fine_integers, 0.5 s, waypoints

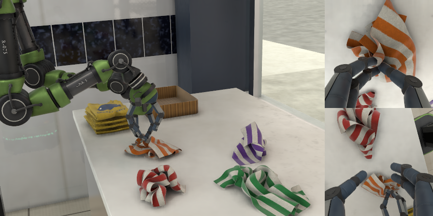R 459 -235 172, 0 5 -100, -92 39 2, 45, tips 0 -32 145, 12 30 147, -12 31 147. L 497 -57 65, 0 -16 -99, 100 9 -1, 0, tips 0 7 144, 12 -8 143, -12 -3 147. Base. Camera 143 -1486 644, 28 91 -30, 95 -30 -5
45850,-23533,17157,-17113,25939,679,4505,0,-3163,14550,1151,3043,14670,-1152,3062,14656,49744,-5739,6470,20346,22385,-1814,0,0,710,14378,1152,-819,14291,-1151,-299,14698,0,0,0

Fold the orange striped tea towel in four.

45494,-24633,17210,-16844,26195,677,4531,0,-3141,14548,1152,3079,14676,-1151,3113,14648,49723,-6936,6134,20254,22428,-1991,0,0,-1313,13209,1152,-47,13974,-1151,1702,13619,18,0,0
